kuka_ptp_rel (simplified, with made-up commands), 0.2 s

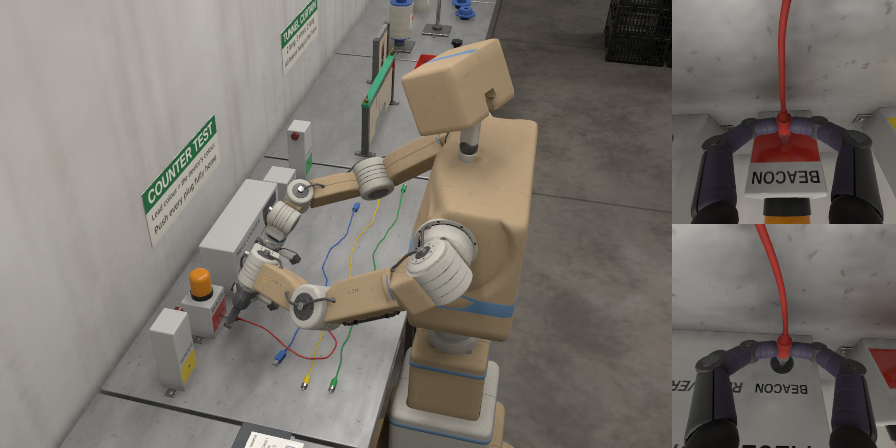R joints 52 -2 -45 49 -43 -63 -8, 552 -84 43, 40 1 -91, -2 100 0, 8, tips 0 -13 129, 0 12 130. L joints 52 -1 -48 51 -45 -62 -4, 550 83 43, 42 -1 -91, 1 100 -1, 8, tips 0 13 129, 0 -12 130. Torso joints 578. Base. Camera -64 1260 1289, 22 -78 -59, -96 -27 -1

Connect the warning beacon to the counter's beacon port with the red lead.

R: PTP_REL {A1 2.06, A2 -1.30, A3 -0.49, A4 -5.16, A5 2.23, A6 2.63, A7 -2.53}
R: GRIP(0.0)
L: PTP_REL {A1 2.03, A2 -1.40, A3 -0.44, A4 -5.09, A5 2.14, A6 2.49, A7 -2.50}
L: GRIP(0.0)
